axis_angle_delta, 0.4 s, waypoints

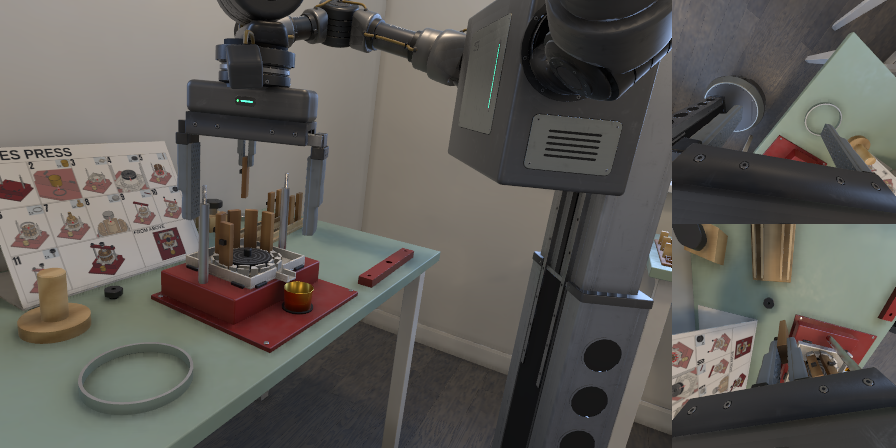R 583 -284 1006, 0 0 -100, -100 2 0, 11. L 430 371 1056, 0 0 -100, 99 -11 0, 110. Base. Camera 339 797 1174, 1 -96 -27, -100 -4 9

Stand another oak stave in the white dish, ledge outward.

right position: 0.0 13.2 6.1; rotation: -0.01 0.00 1.00 9.1; gripper: 0.0
left position: 0.0 0.0 0.0
base: 0.0 0.0 0.0
